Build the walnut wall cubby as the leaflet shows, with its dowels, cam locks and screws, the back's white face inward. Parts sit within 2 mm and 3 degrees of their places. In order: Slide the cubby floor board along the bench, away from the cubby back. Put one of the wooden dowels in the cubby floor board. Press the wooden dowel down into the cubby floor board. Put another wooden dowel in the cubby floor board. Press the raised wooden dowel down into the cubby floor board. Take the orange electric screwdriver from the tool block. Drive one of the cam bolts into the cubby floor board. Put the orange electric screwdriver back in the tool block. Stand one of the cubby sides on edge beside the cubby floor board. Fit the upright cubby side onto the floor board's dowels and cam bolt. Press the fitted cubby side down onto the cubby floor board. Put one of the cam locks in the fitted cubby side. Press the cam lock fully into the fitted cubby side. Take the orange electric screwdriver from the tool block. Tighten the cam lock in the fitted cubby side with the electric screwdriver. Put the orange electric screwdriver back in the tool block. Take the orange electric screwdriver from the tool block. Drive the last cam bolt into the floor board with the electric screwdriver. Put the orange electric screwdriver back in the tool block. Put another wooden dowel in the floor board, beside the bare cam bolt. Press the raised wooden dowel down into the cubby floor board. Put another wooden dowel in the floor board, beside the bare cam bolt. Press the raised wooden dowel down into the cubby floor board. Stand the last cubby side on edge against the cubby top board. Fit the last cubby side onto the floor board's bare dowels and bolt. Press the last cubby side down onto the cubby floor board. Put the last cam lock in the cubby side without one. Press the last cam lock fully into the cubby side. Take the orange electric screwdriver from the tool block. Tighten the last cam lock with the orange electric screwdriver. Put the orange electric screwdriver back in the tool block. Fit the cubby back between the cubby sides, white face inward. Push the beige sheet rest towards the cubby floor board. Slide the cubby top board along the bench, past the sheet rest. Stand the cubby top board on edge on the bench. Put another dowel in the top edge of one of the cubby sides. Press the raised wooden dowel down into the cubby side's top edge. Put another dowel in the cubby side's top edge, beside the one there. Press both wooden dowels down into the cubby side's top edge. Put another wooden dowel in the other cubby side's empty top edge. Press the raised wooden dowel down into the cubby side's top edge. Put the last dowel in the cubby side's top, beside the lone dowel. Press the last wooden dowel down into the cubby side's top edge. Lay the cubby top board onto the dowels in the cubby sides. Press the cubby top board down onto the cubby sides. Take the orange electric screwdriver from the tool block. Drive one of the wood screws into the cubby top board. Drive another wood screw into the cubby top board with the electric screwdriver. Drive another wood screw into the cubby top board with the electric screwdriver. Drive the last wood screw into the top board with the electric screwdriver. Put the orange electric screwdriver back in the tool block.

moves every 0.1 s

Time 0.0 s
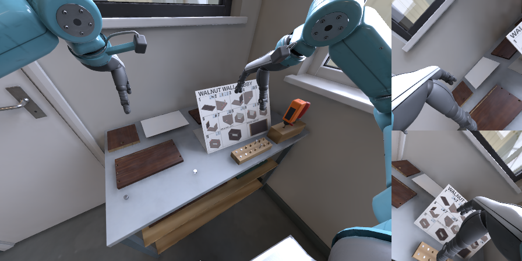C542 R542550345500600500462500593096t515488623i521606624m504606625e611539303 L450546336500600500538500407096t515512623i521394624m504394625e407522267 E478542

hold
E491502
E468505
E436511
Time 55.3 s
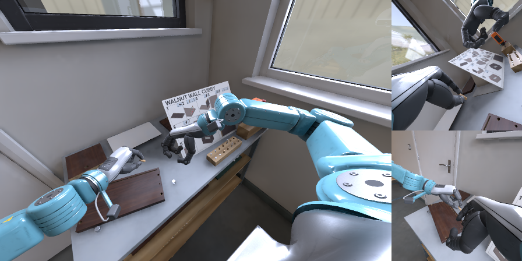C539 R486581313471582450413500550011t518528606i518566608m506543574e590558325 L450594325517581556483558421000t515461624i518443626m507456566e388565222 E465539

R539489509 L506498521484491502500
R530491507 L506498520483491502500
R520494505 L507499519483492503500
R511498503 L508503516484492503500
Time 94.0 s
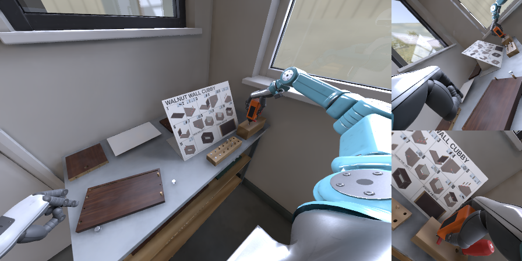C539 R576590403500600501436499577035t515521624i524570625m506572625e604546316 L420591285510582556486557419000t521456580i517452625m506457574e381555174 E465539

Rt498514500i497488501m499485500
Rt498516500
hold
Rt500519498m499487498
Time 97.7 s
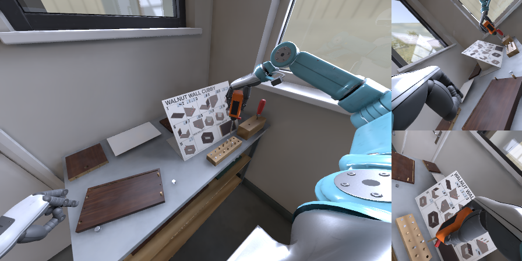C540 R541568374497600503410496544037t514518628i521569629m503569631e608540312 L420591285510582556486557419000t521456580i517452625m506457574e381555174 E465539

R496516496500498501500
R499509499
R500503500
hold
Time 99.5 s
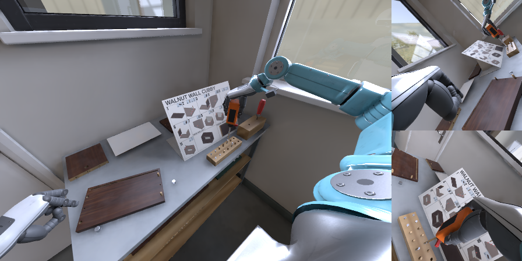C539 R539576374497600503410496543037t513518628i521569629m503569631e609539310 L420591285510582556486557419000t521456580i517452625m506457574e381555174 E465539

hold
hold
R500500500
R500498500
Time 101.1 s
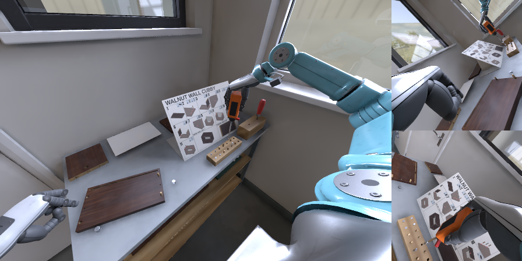C540 R539567373497600503410496543037t513518628i521569629m503569631e608541312 L420591285510582556486557419000t521456580i517452625m506457574e381555174 E465539

R491483494500498500500
R478485484500495500500
R465492475500493500500e490507511
R457497469500492500500e488508512
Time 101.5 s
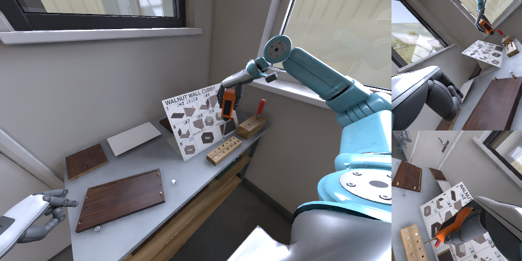C540 R529562366497600503407496536037t513518628i521569629m503569631e604543316 L420591285509582556486557419000t521456580i517452625m506457574e381555174 E465539

R455498468500492500500e484509515
R455500467499491500500e479512518
R455499468499491501500
R455499468500491501500
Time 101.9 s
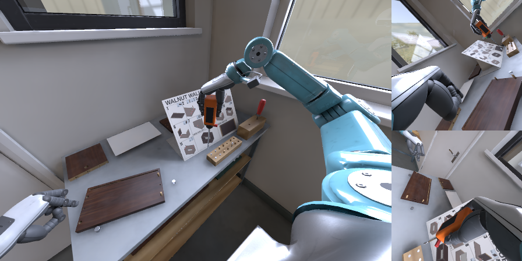C540 R510562352496600502403496524037t513518628i521569629m503569631e596548323 L420591285510582556486557419000t521456580i517452625m506457574e381554174 E465539

R456498467500491500500
R455499467500491500500
R455499468500491501500
R456501468500491501500
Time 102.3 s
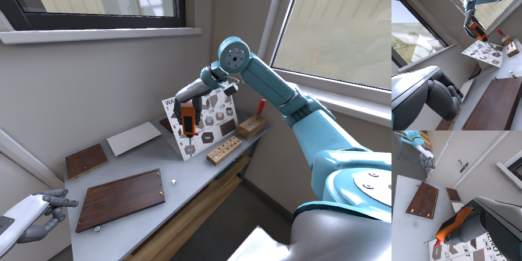C540 R491562338496600501401496511037t513518628i521569629m503569631e580552331 L420591285509582556486557419000t521456580i517452625m506457574e381554174 E465539

R456503468499491501500
R456506468499492501500
R456509468500492501500
R459513470500492500500
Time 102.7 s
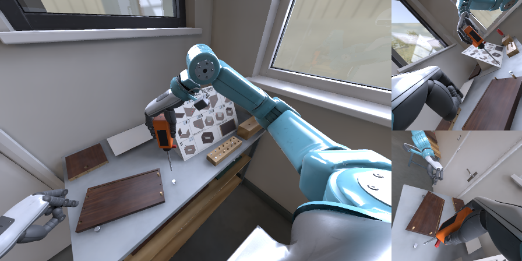C540 R473566324495600500400495499037t513518628i521569629m503569631e562556336 L420591285509582556486557419000t521456580i517452625m506457574e381554174 E465539

R463515473500492500500
R474518481500495501500
R486520489500497501500
R495516495
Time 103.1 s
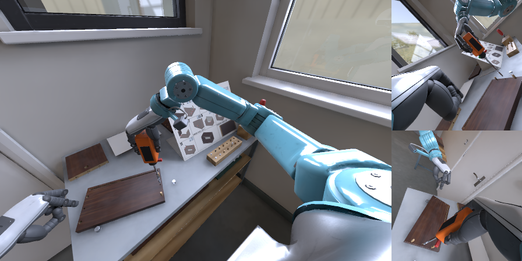C539 R463574317495600500400495492037t513518628i521569629m503569631e551560336 L420590285510582556486557419000t521456580i517452625m506457574e381554174 E465539

R499510499
R500504500
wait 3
R500499500
hold
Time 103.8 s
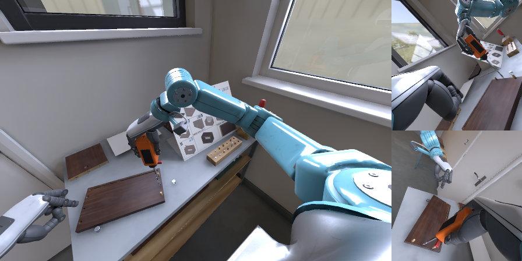C540 R463576317495600500400495492037t513518628i521569629m503569631e551562335 L420590285510582556486557419000t521456580i517452625m506457574e381554174 E465539

hold
R500502500501500500500
R500504500
R500504500
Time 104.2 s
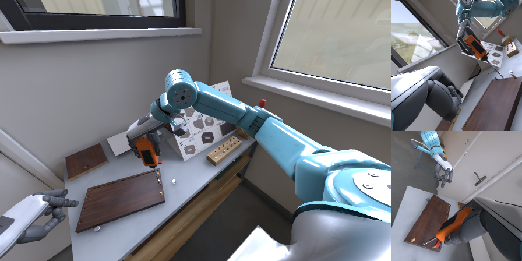C539 R463577318495600501400495492037t513518628i521569629m503569631e552562335 L420591285510582556486557419000t521456580i517452625m506457574e381554174 E465539

R500503500
hold
R501503500
hold
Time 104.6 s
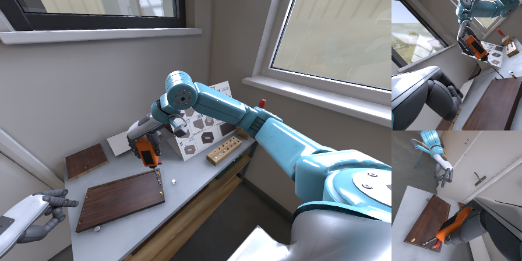C539 R463577318494600501400495492037t513518628i521569629m503569631e552563335 L420591285509582556486557419000t521456580i517452625m506457574e381555174 E465539

hold
hold
hold
R500499500
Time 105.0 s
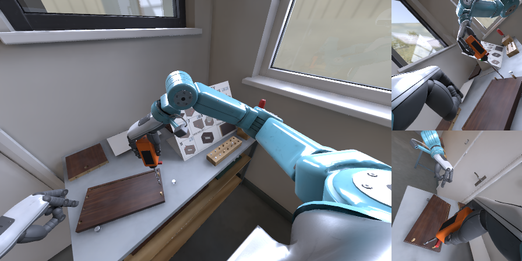C539 R463577318494600501400494492037t513518628i521569629m503569631e552563335 L420591285510582556486557419000t521456580i517452625m506457574e381555174 E465539

R500496500
R499495500
hold
R500498499
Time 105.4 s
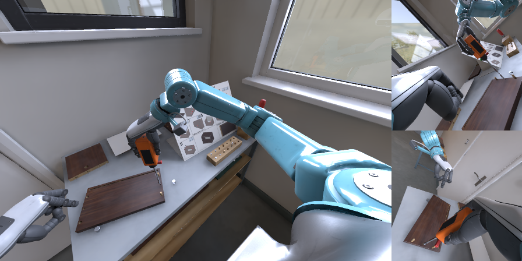C539 R463576318495600501400495492037t513518628i521569629m503569631e551562335 L420590285510582556486557419000t521456580i517452625m506457574e381554174 E465539

hold
hold
R500501500
R500503500e503498500
R501504500
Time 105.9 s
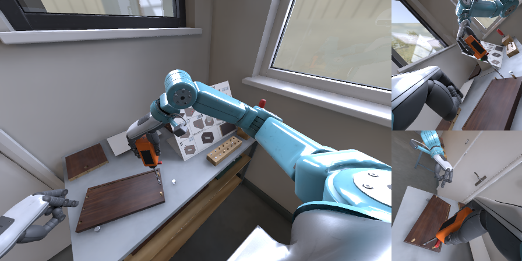C540 R463577317495600501400495492037t513518628i521569629m503569631e552562335 L420591285509582556486557419000t521456580i517452625m506457574e381555174 E465539

R501502500
hold
R500502500
hold
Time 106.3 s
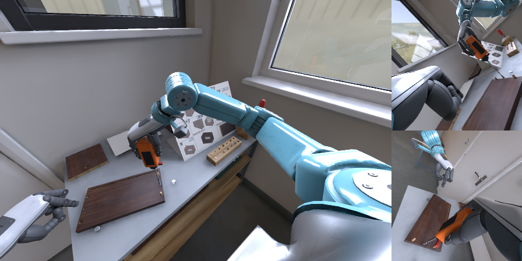C540 R463578318495600501400495492037t513518628i521569629m503569631e552562335 L420591285510582556486557419000t521456580i517452625m506457574e381555174 E465539

hold
hold
R499500499
hold
hold
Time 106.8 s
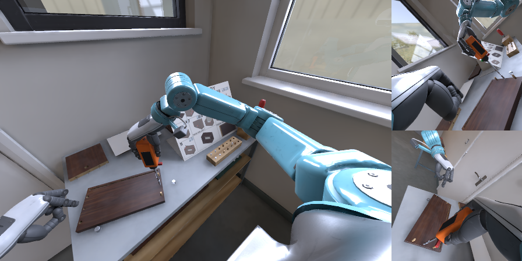C539 R463578317495600501400495492037t513517628i521569629m503569631e552562335 L420591285510582556486557419000t521456580i517452625m506457574e381555174 E465539

R500501500
R500502500
R500503500
R500504500
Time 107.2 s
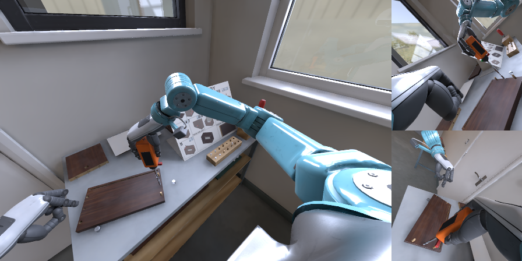C539 R463578317495600501400495492037t513517628i521569629m503569631e552562335 L420591285509582556486557419000t521456580i517452625m506457574e381555174 E465539

hold
R500505500
hold
hold
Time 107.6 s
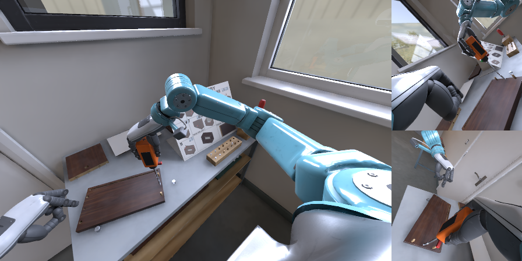C539 R462578317494600501401494492037t512517628i521569629m503570631e552563335 L420591285509582556486557419000t521456580i517452625m506457574e381555174 E465539

R501505501
R500506501
hold
hold
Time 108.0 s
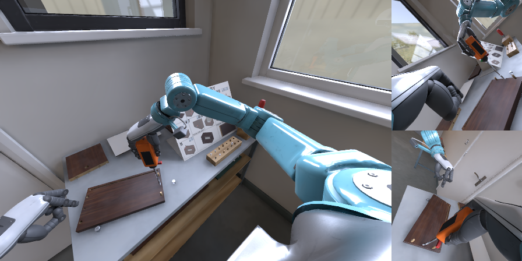C539 R462578318494600501401494492037t512517628i521569629m503569631e552562335 L420591285509582556486557419000t521456580i517452625m506457574e381555174 E465539

R501508500
hold
hold
hold
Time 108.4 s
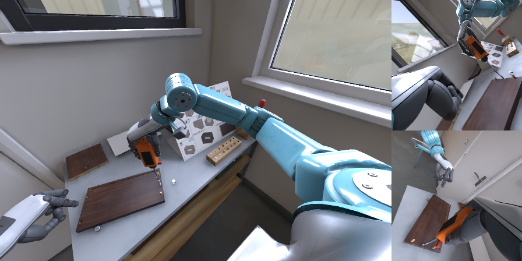C539 R462578318494600501401494492037t512517628i521569629m503569631e552563335 L420591285510582556486557419000t521456580i517452625m506457574e381555174 E465539

hold
hold
hold
hold
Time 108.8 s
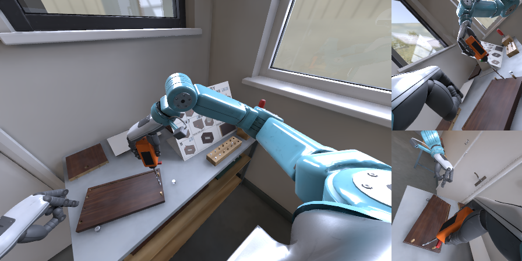C539 R462578318494600501401494492037t512517628i521569629m503569631e552563335 L420591285510582556486557419000t521456580i517452625m506457574e381555174 E465539

hold
hold
hold
hold
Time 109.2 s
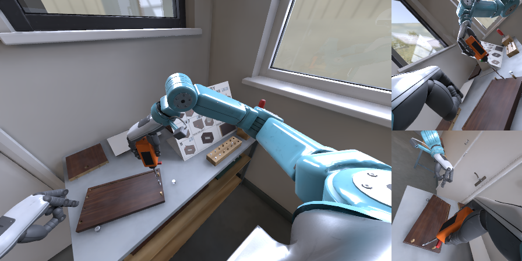C539 R462578318494600501401494492037t512517628i521569629m503569631e552563335 L420591285509582556486557419000t521456580i517452625m506457574e381555174 E465539

hold
R501508500499500498500
hold
hold
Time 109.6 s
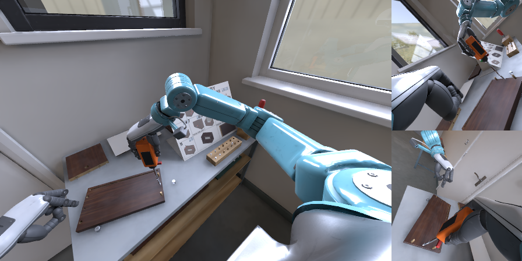C539 R462578317494600501401494492037t512518628i521569629m503570631e552563335 L420591285509582556486557419000t521456580i517452625m506457574e381555174 E465539

hold
hold
hold
hold
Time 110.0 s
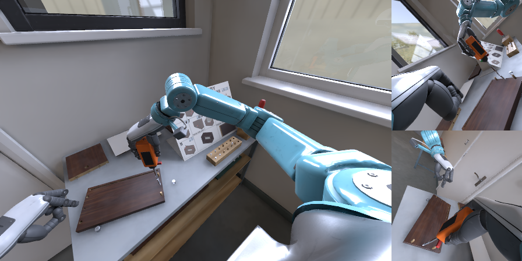C539 R462578317494600501401494492037t512518628i521569629m503570631e552563335 L420591285509582556486557419000t521456580i517452625m506457574e381555174 E465539

hold
hold
hold
hold
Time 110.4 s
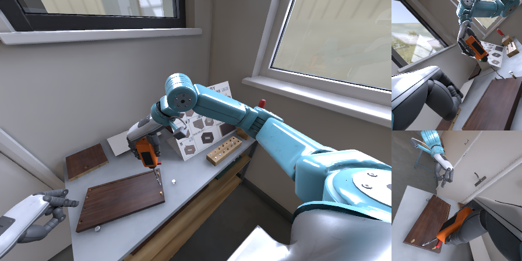C539 R462578317494600501401494492037t512518628i521569629m503570631e552563335 L420591285509582556486557419000t521456580i517452625m506457574e381555174 E465539

hold
hold
hold
hold
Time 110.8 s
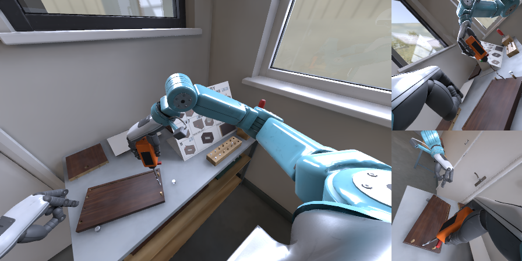C539 R462578317494600501401494492037t512518628i521569629m503570631e552563335 L420591285510582556486557419000t521456580i517452625m506457574e381555174 E465539

hold
hold
hold
hold
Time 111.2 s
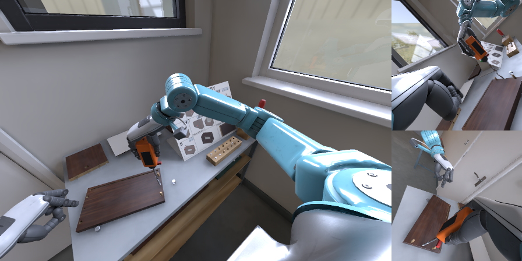C539 R462578317494600501401494492037t512518628i521569629m503570631e552563335 L420591285510582556486557419000t521456580i517452625m506457574e381555174 E465539

hold
hold
hold
hold
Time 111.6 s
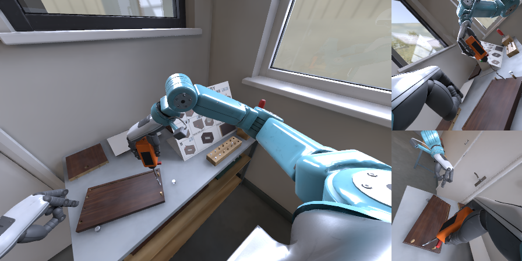C539 R462578317493600501401494492037t512518628i521569629m503570631e552563335 L420591285510582556486557419000t521456580i517452625m506457574e381555174 E465539

hold
hold
hold
hold
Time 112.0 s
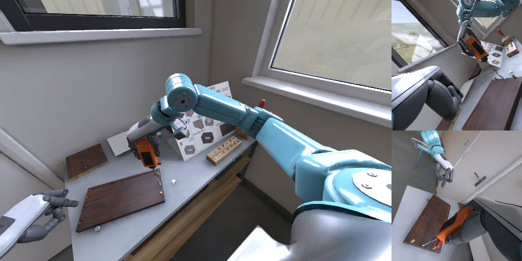C539 R462578317493600501401494492037t512518628i521569629m503570631e552563335 L420591285510582556486557419000t521456580i517452625m506457574e381555174 E465539

hold
hold
hold
hold
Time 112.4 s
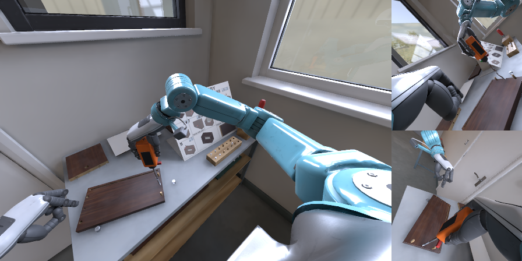C539 R462578317493600501401494492037t512518628i521569629m503570631e552563335 L420591285510582556486557419000t521456580i517452625m506457574e381555174 E465539

hold
hold
hold
hold
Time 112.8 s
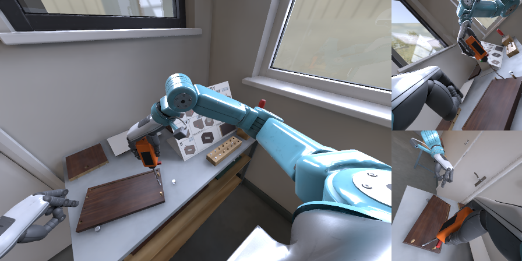C539 R462578317493600501401494492037t512518628i521569629m503570631e552563335 L420591285510582556486557419000t521456580i517452625m506457574e381555174 E465539

hold
hold
hold
hold
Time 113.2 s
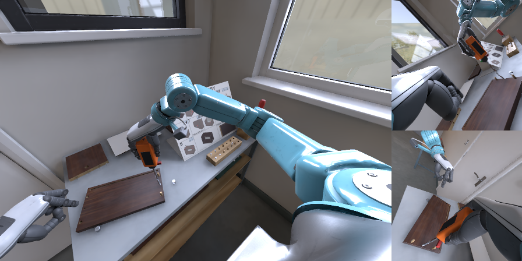C539 R462578317494600501401494492037t512518628i521569629m503570631e552563335 L420591285510582556486557419000t521456580i517452625m506457574e381555174 E465539

hold
hold
hold
hold
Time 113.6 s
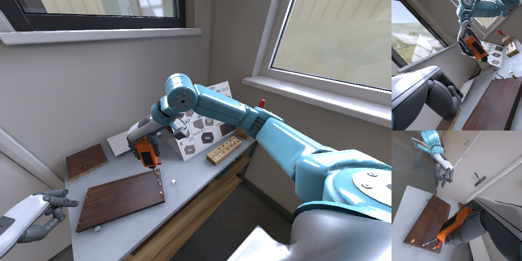C539 R462578317494600501401494492037t512518628i521569629m503570631e552563335 L420591285510582556486557419000t521456580i517452625m506457574e381555174 E465539

hold
hold
hold
hold
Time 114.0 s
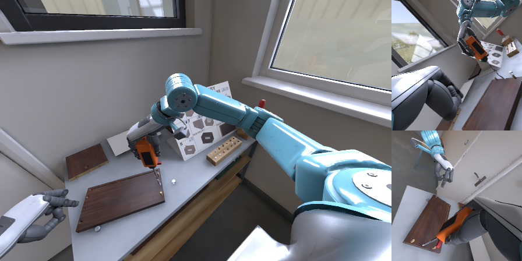C539 R462578317494600501401494492037t512518628i521569629m503570631e552563335 L420591285509582556486557419000t521456580i517452625m506457574e381555174 E465539

hold
hold
hold
hold
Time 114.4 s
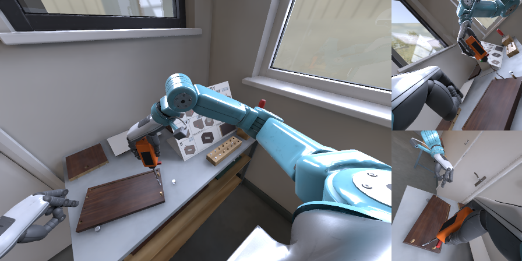C539 R462578317494600501401494492037t512518628i521569629m503570631e552563335 L420591285509582556486557419000t521456580i517452625m506457574e381555174 E465539

hold
hold
hold
hold
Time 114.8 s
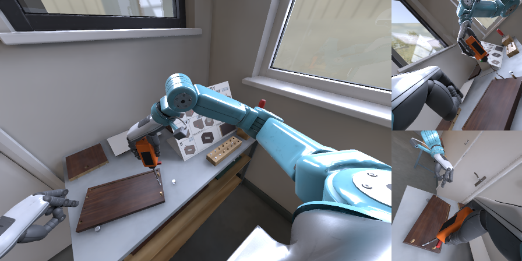C539 R462578317494600501401494492037t512518628i521569629m503570631e552563335 L420591285510582556486557419000t521456580i517452625m506457574e381555174 E465539

hold
R501507500
R502506500
R502505499
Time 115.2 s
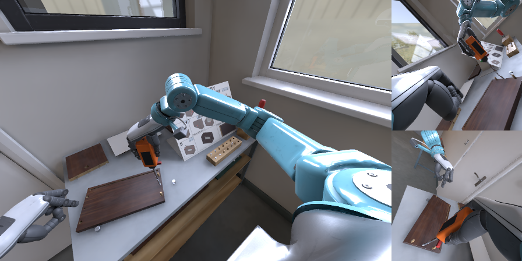C539 R462578317494600501401494492037t512518628i521569629m503570631e552563335 L420591285510582556486557419000t521456580i517452625m506457574e381555174 E465539

R503505499
R503504499
hold
R502503500
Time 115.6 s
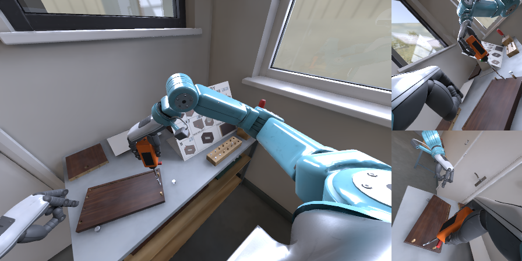C539 R463578317494600501401494492037t512518628i521569629m503570631e553563335 L420591285510582556486557419000t521456580i517452625m506457574e381555174 E465539

hold
hold
hold
hold
